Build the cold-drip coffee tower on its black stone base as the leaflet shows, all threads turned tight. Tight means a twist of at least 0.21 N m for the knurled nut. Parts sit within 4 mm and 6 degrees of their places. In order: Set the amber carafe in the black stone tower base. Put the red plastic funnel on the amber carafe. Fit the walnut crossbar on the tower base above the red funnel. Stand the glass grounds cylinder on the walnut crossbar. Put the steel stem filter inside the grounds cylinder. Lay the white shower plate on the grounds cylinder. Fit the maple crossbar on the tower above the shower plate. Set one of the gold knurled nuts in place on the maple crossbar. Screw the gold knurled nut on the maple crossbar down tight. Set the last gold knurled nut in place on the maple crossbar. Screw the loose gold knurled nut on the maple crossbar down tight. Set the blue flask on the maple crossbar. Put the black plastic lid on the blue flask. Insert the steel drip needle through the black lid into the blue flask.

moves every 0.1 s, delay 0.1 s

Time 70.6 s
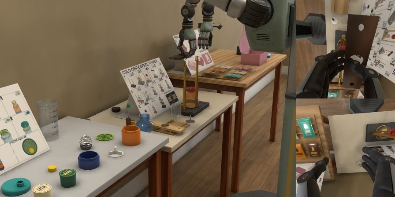C517 R592602872500600500450500413086t500447645i523551647m500551647r477551647e663507867 L556604800500600500413499549003t500512644i523491646m500491647r477491646e547506729

hold
L509499501
L518500503500501499500
L523500504500501498500
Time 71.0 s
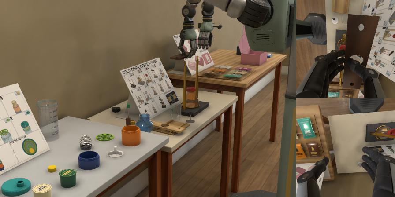C517 R592602872500600500450500413086t500447645i523551647m500551647r477551647e663507867 L560604801500600500413500549003t500512644i523491646m500491647r477491646e547507731

L524500505
L521500504501500499500
L516500502501500498500
L509501500
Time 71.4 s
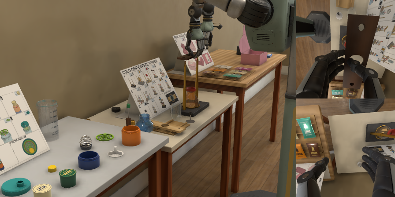C517 R592602872500600500450500413086t500447645i523551647m500551647r477551647e663507867 L569604803503600501413502550003t500512644i523491646m500491647r477491646e549508734

L503503499
L500508498
L500512499
L501514499
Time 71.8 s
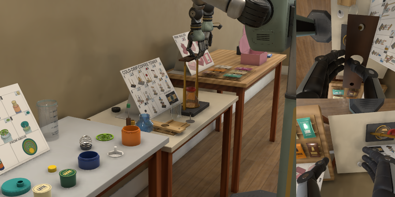C517 R592602872500600500450500413086t500447645i523551647m500551647r477551647e663507867 L569608803503600501413503550003t500512644i523491646m500491647r477491646e549510735

L501512499
L501507498
hold
L500499498500501501500
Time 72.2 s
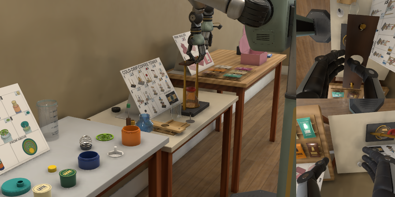C517 R592602872500600500450500413086t500447645i523551647m500551647r477551647e663507867 L569612803503600501413503550003t500512644i523491646m500491647r477491646e548512735

hold
L500499499500500500500
hold
hold
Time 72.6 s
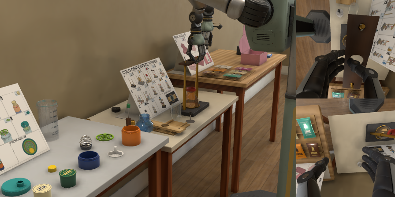C517 R592602872500600500450500413086t500447645i523551647m500551647r477551647e663507867 L569612803503600501413502550003t500512644i523491646m500491647r477491646e548512736

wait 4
L501499498
L501501498
L501503497500499500500
L501505498
L500505498
